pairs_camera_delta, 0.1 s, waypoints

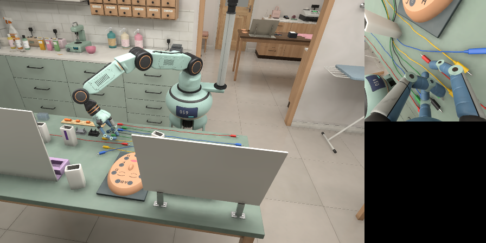R -333 68 1152, 57 74 34, -80 42 43, 26, tips 0 29 102, 15 9 146, -15 9 146. Base. Camera 755, 4 -84 -54

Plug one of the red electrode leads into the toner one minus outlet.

position x=-3 y=+14 z=+11 rotation rx=+0.0 ry=+0.4 rz=-0.2 grip=+1 thumb thumb_x=+0 thumb_y=+0 thumb_z=-1 index index_x=+0 index_y=+0 index_z=+0 middle middle_x=-1 middle_y=+0 middle_z=+0 | base forward=+0 left=+0 turn_left=+0.0
